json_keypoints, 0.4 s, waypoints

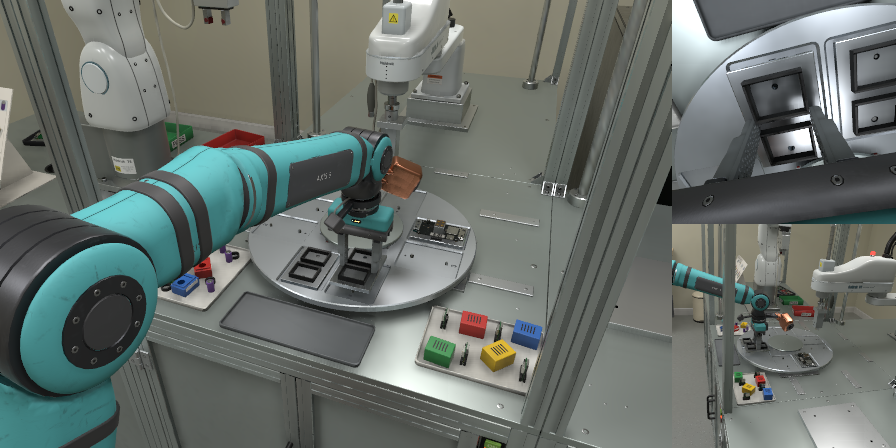R 713 -349 73, 0 0 -100, 36 93 0, 52. Base. Camera -47 -308 647, 84 0 -54, 0 -100 0
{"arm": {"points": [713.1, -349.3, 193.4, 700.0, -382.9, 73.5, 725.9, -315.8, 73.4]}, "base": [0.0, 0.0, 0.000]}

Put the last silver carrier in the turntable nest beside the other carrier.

{"arm": {"points": [712.5, -349.3, 169.5, 701.2, -377.0, 49.5, 723.2, -321.4, 49.4]}}
